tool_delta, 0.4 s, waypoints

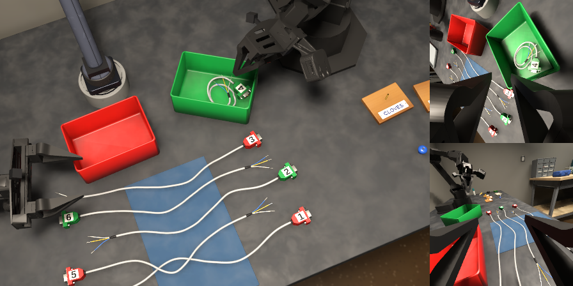R -273 829 321, 99 12 12, 12 5 -99, 66. L 17 826 527, -55 81 -19, 58 53 62, 27. Camera 1772, -4 91 42, 100 4 0

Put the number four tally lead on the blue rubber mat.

R500500500500500500500 L521494528469500538497
